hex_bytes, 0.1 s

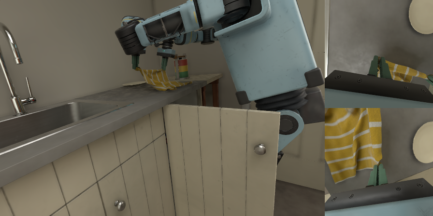R 3 44 1133, -28 96 0, -77 -22 60, 2. L -157 11 992, -21 96 17, 62 0 79, 8. Base. Camera 1064, -3 26 96, 99 12 0

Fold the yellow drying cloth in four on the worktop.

81C7C27607E98017F4FFF7AE7FB73A80D80F803F1F800800800
